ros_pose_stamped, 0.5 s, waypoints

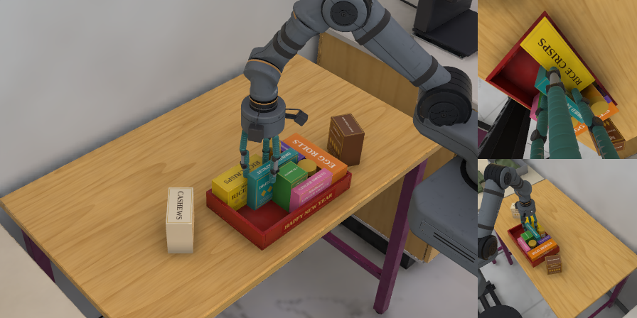R 532 202 105, -1 -1 -100, 100 1 -1, 60. Base. Camera -321 1092 1216, 54 -52 -66, -68 -73 2
pose: {position: {x: 0.5323, y: 0.2019, z: 0.1054}, orientation: {x: 0.704, y: 0.710, z: -0.009, w: 0.002}}
gripper: {position: 0.0597}
base: {forward: 0.0000, left: 0.0000, turn_left: 0.000}

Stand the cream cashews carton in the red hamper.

pose: {position: {x: 0.5329, y: 0.2153, z: 0.1383}, orientation: {x: 0.704, y: 0.710, z: -0.003, w: 0.001}}
gripper: {position: 0.0887}
base: {forward: 0.0000, left: -0.0005, turn_left: 0.000}
